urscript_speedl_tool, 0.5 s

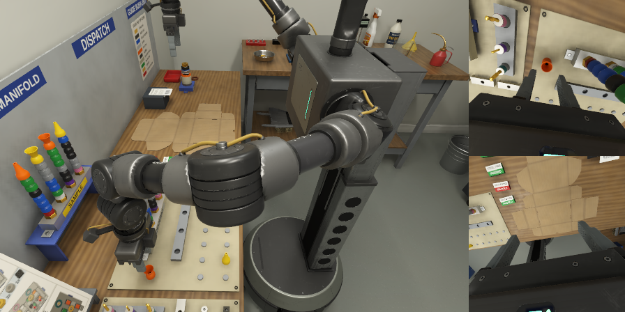R -215 331 1015, 0 100 0, -4 0 100, 110. L -216 631 335, 0 100 0, 1 0 100, 39. Base. Camera 726, 1 65 76, 100 -2 0

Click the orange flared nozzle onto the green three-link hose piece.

speedl(in_tool([0.000, 0.000, 0.000, 0.00, 0.00, 0.00]), a=5) # right
rq_move(0) # right
speedl(in_tool([0.001, 0.000, 0.065, 0.00, 0.00, 0.00]), a=5) # left
rq_move(164) # left
set_base([0.000, 0.000, 0.000])
